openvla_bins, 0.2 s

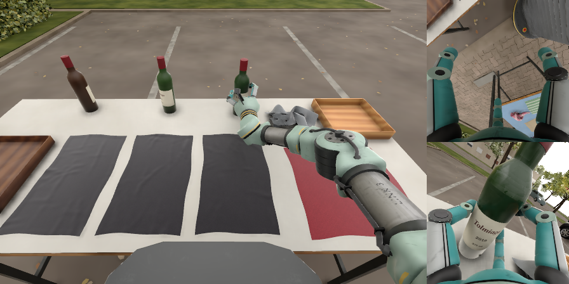R 127 -203 826, 0 -71 70, 100 0 0, 62, tips 0 -48 146, 27 20 145, -28 21 145. L -502 165 102, 0 71 71, 100 0 0, 142, tips 0 82 147, 71 -41 147, -71 -41 147. Base. Head 0 45. Camera 1361, 0 -70 -71

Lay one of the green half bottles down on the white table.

128 128 128 128 128 128 70 128 131 127 127 127 128 129 127 128 128 128 128 128 128 128 255 128 128 128 128 128 128 128 128 128 128 128 128 128 128
